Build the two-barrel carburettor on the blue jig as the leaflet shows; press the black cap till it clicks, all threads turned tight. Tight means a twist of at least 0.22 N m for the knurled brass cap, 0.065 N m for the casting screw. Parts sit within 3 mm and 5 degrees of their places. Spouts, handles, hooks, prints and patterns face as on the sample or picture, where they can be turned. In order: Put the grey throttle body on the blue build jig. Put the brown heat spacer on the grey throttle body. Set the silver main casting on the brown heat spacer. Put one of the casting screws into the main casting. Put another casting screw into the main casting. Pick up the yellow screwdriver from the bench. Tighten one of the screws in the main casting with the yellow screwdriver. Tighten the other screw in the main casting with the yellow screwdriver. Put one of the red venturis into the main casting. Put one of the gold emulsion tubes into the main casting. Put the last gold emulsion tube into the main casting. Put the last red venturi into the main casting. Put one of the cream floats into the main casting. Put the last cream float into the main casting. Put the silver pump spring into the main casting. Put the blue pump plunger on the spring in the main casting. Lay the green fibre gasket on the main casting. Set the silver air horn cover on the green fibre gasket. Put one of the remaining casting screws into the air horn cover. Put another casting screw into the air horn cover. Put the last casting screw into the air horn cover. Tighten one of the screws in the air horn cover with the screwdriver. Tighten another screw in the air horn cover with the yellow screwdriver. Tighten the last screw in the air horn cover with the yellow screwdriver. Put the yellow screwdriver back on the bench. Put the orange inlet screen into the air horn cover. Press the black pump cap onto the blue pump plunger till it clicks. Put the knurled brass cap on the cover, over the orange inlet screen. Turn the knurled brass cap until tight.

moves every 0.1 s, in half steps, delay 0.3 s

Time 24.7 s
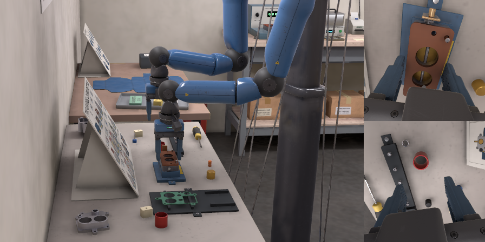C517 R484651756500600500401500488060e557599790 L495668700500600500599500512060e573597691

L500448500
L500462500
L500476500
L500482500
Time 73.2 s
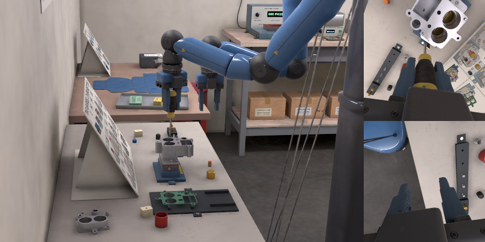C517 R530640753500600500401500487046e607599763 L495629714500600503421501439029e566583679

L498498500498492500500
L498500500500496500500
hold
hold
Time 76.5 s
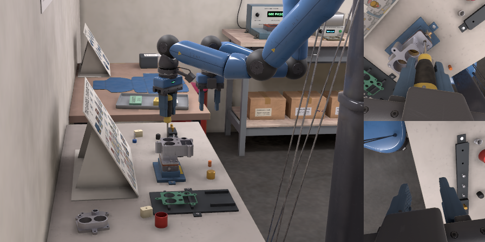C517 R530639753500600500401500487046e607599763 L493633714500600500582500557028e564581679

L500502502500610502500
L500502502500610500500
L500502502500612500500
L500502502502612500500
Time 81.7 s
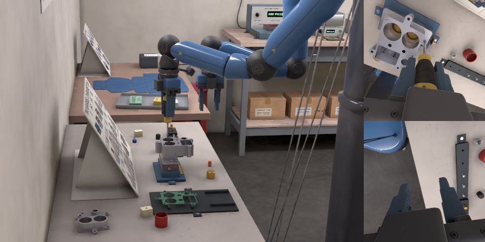C517 R530639753500600500401500487046e607599763 L493634714500600500481500598028e565582679

L500502500500618500500
L500502500500618500500
L500502502500618500500
L500502502500618500500
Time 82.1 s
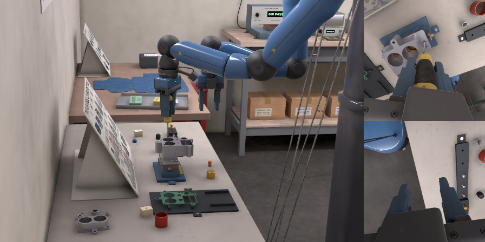C517 R530639753500600500401500487046e607599763 L493634714500600500565500576028e565582679

L500502502500618500500
L500502500500616500500
L502502500500618500500
L502502500500618500500
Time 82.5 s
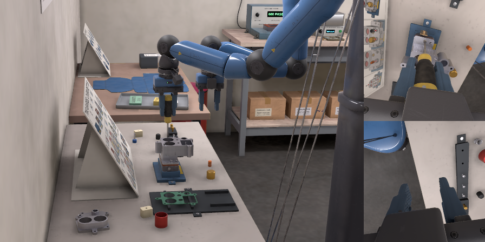C517 R530639753500600500401500487046e607599763 L493634714500600500600500496028e565582679

L502502500500618500500
L502502500500618500500
L502502500500614500500
L502502500500600500500
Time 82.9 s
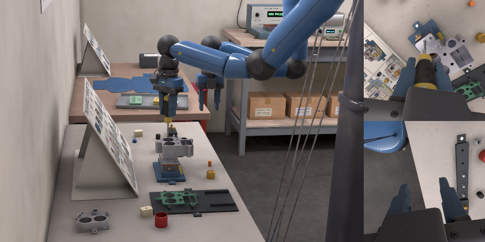C517 R530639753500600500401500487046e607599763 L494634714500600500560500420028e565582679

L502502500500580500500
L502502500500546500500
hold
hold
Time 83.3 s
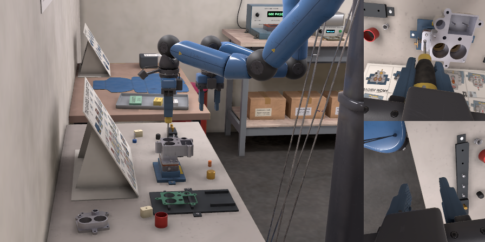C517 R530639753500600500401500487046e607599763 L494634714500600500495500400028e565582679

hold
L500494500500490500500
L500488500500474500500
L500490500500436500500
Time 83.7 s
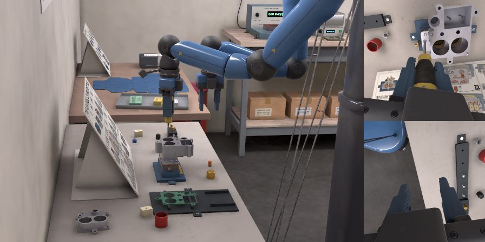C517 R530639753500600500401500487046e607599763 L494634714500600500482500402028e565582679

L500496500500402500500
L498500500500388500500
L498500500500384500500
L498498500500384500500
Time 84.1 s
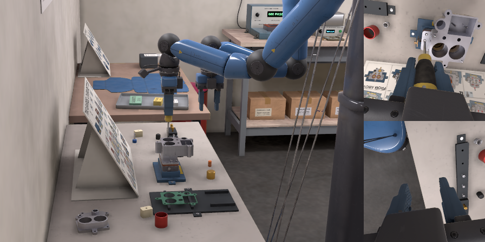C517 R530639753500600500401500487046e607599763 L494632714500600500527500404028e565582679

L500498500500384500500
L500500500500384500500
L500500500500384500500
L500498498500382500500
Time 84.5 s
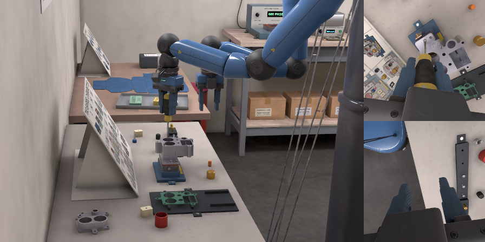C517 R530639753500600500401500487046e607599763 L493632714500600500592500460028e565582679

L500498498500382500500
L500500498500384500500
L500500498500384500500
L502500498500384500500
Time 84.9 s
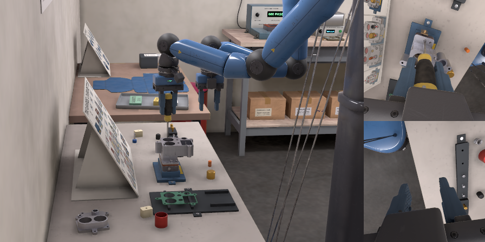C517 R530639753500600500401500487046e607599763 L493632714500600500589500546028e565582679

L502498500500384500500
L502498500500384500500
L502498500500384500500
L502500500500384500500
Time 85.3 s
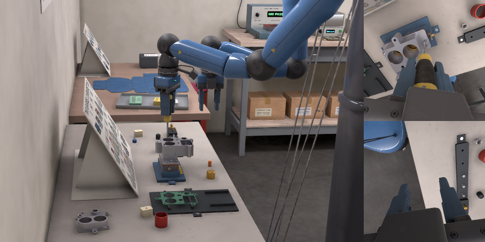C517 R530639753500600500401500487046e607599763 L493632713500600500532500595028e565582679

L500500500500384500500
L502500500500384500500
L502498500500386502500
L502498500500404502500
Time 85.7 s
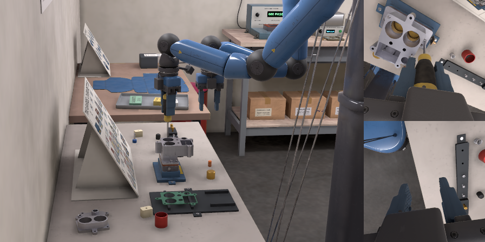C517 R530639753500600500401500487046e607599763 L494632713500600500438500578028e565582679

L500500500500428500500
L500502500500460500500
L500506500
L502508500
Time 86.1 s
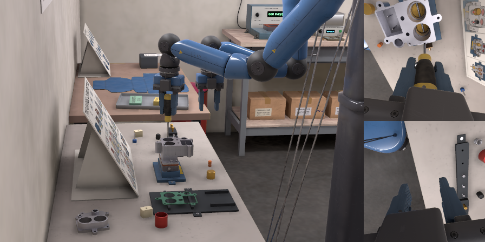C517 R530639753500600500401500487046e607599763 L494632713500600500402500518028e565582679

L502506500
hold
hold
L500502500500550500500
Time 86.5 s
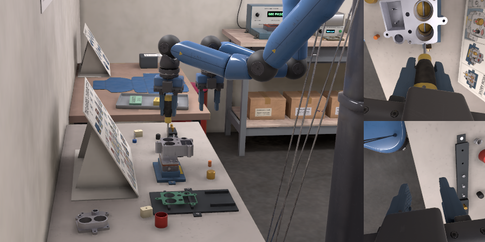C517 R530639753500600500401500487046e607599763 L494634714500600500401500512028e566582679

L498502498500600498500
L498502498498616498500
L500502500498618500500
L500502500500618500500
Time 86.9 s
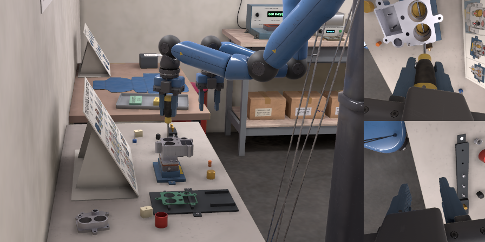C517 R530639753500600500401500487046e607599763 L494634713500600500412500547028e565582679

L500502500500618500500
L500502500500618500500
L500502500500618500500
L500502500500618500500
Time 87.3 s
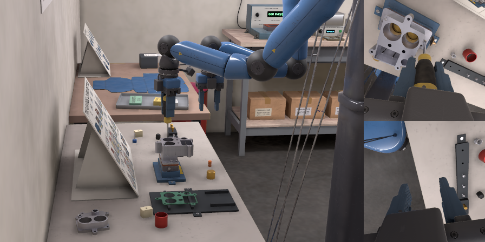C517 R530639753500600500401500487046e607599763 L493634714500600500482500598028e565582679

L500502502498618500500
L500502502498618500500
L500502500500618500500
L500502500500618500500
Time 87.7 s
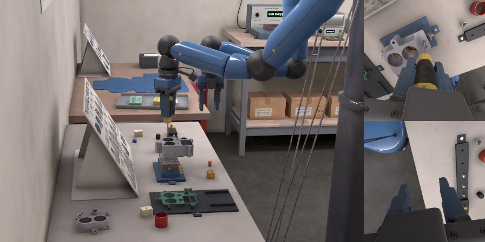C517 R530639753500600500401500487046e607599763 L493634714500600500565500576028e565582679

L500502500500618500500
L502502500500618500500
L502502500500616500500
L502502500500618500500
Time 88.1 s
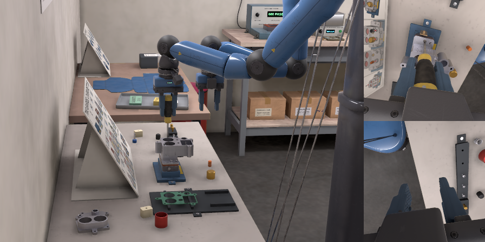C517 R530639753500600500401500487046e607599763 L493634714500600500600500496028e565582679

L502502500500618500500
L502502500500618500500
L502502500500614500500
L502502500500600500500
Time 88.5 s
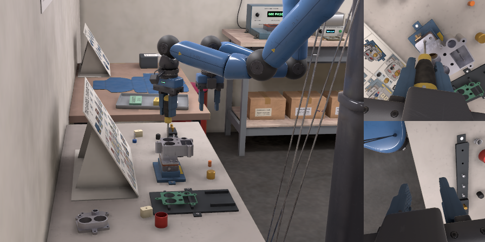C517 R530639753500600500401500487046e607599763 L494634714500600500560500420028e565582679

L502502500500580500500
L502502500500546500500
hold
hold
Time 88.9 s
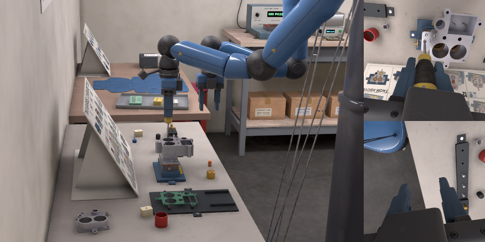C517 R530639753500600500401500487046e607599763 L494634714500600500489500401028e565582679

hold
L500494500500490500500
L500488500500474500500
L500490500500436500500
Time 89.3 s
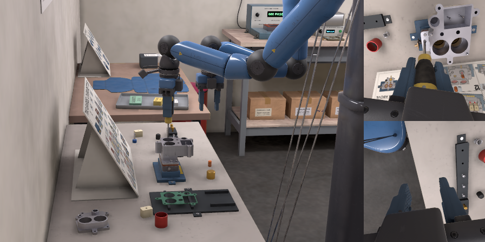C517 R530639753500600500401500487046e607599763 L494634714500600500482500402028e565582679

L500496502500402500500
L500500502500388500500
L498500500500384500500
L498498500500384500500
